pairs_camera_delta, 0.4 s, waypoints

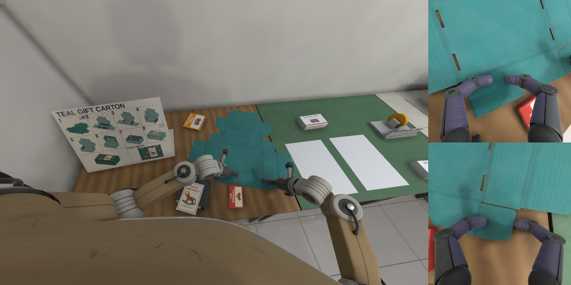R 269 182 668, -17 15 97, 98 12 16, 45, tips 0 -31 130, 0 31 131. L 70 138 689, 41 23 88, 85 25 -46, 22, tips 0 19 130, 0 -19 131. Base. Head 14 55. Camera 658, 0 -57 -82

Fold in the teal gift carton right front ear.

R: position x=-8 y=-2 z=+1 rotation rx=+0.2 ry=-0.2 rz=+0.8 grip=-11 thumb thumb_x=+0 thumb_y=+0 thumb_z=+0 index index_x=+0 index_y=-2 index_z=+1 | L: position x=-1 y=+9 z=+9 rotation rx=-0.8 ry=+0.4 rz=-0.1 grip=+11 thumb thumb_x=+0 thumb_y=+0 thumb_z=+0 index index_x=+0 index_y=-11 index_z=+8 | base forward=+0 left=+0 turn_left=+0.0
